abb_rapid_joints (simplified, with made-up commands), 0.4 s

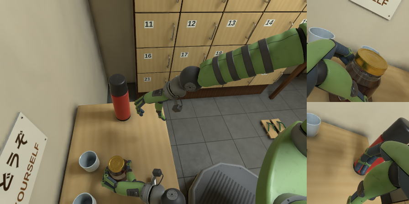R joints -59 57 -36 91 18 14 -1, 640 155 157, -1 0 -100, 93 38 -1, 82, tips 15 -7 144, 23 90 144, 6 89 144. L joints 76 70 55 129 -7 -67 -10, 635 375 44, 78 -32 -53, -46 -87 -15, 71, tips 14 4 146, 23 -82 145, 6 -83 145. Torso joints 476. Camera 434 467 720, 35 -51 -78, -79 -61 5
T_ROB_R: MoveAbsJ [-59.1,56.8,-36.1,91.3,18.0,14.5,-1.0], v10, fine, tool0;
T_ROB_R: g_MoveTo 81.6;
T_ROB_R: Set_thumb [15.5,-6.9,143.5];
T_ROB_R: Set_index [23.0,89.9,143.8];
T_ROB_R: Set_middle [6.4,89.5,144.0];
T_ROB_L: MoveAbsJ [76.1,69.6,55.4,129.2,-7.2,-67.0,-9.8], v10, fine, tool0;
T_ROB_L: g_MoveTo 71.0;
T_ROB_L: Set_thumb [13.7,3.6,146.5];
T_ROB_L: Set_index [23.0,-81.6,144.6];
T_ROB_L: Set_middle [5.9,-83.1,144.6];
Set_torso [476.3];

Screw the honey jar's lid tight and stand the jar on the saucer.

T_ROB_R: Set_thumb [15.2,-7.8,142.9];
T_ROB_R: Set_index [22.9,90.3,144.0];
T_ROB_L: MoveAbsJ [76.1,69.5,55.4,129.3,-7.0,-66.9,-9.8], v10, fine, tool0;
T_ROB_L: g_MoveTo 74.7;
T_ROB_L: Set_thumb [13.7,5.5,145.2];
T_ROB_L: Set_index [23.1,-83.1,144.6];
T_ROB_L: Set_middle [6.0,-84.5,144.6];
